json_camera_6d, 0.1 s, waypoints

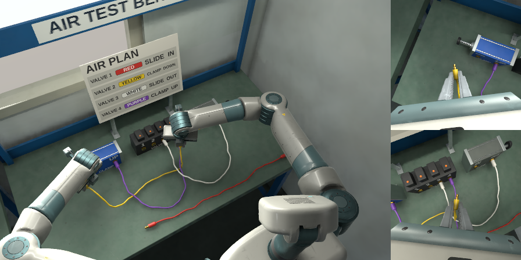R -63 59 1434, -5 32 95, 100 6 3, 14. L -425 214 1304, -29 43 85, 49 -70 52, 14. Base. Camera 2235, 5 -57 -82
{"right": {"position": [-0.063, 0.059, 1.434], "rotation": [0.045, -0.945, 0.324, 0.998, 0.057, 0.028], "gripper": 0.014}, "left": {"position": [-0.425, 0.214, 1.304], "rotation": [-0.822, -0.570, 0.011, 0.492, -0.699, 0.519], "gripper": 0.014}, "base": [0.000, 0.000, 0.000]}

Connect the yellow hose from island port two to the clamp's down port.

{"right": {"position": [-0.106, 0.077, 1.453], "rotation": [-0.202, -0.935, 0.293, 0.972, -0.155, 0.176], "gripper": 0.000}, "left": {"position": [-0.404, 0.210, 1.343], "rotation": [-0.685, -0.719, 0.120, 0.685, -0.578, 0.443], "gripper": 0.000}, "base": [0.000, 0.000, 0.000]}
